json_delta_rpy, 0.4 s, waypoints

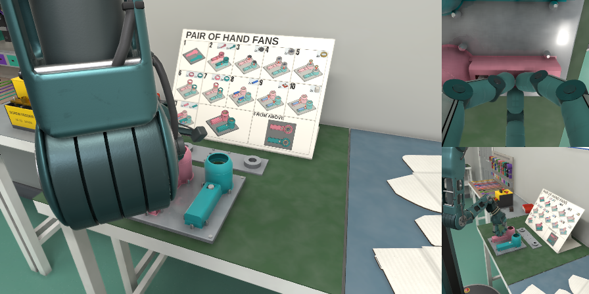R 223 169 57, 0 0 -100, -100 7 0, 4, tips 0 -10 152, 8 5 151, -10 6 151. Base. Camera -22 -267 422, 59 62 -51, 72 -69 0

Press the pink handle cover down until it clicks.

{"arm": {"position": {"x": 0.4, "y": -0.9, "z": -14.1}, "thumb": {"thumb_x": 0.0, "thumb_y": -0.8, "thumb_z": 0.7}, "index": {"index_x": 0.8, "index_y": 0.3, "index_z": 1.7}, "middle": {"middle_x": 0.7, "middle_y": 0.0, "middle_z": 1.3}}, "base": {"forward": 0.1, "left": 0.0, "turn_left": 0.0}}
